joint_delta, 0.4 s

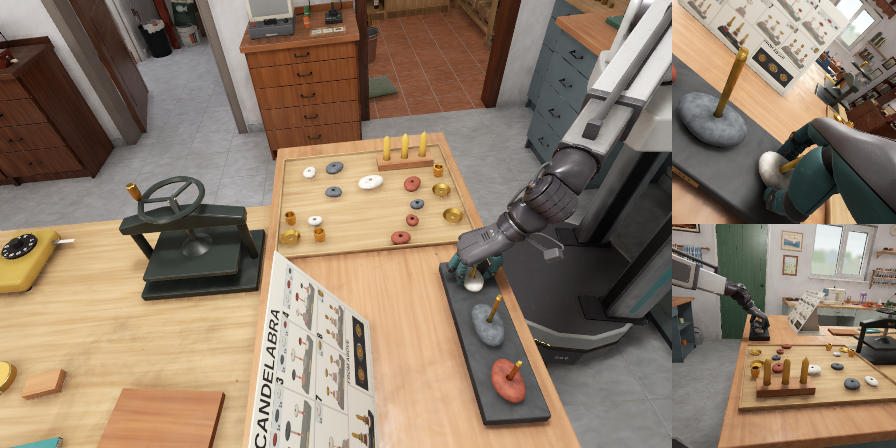R joints -56 75 106 -32 -51 59, 474 508 848, 0 0 -100, 98 20 0, 40, tips 15 17 122, 24 72 123, 6 72 123, -8 28 65, -17 31 57. Torso joints 697. Base. Camera 633 1006 1532, 17 -67 -72, -98 -15 -9

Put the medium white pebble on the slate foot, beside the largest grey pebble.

R500514496506488491503t500498499i500502500m500502500r500500499l501499501 B500500500
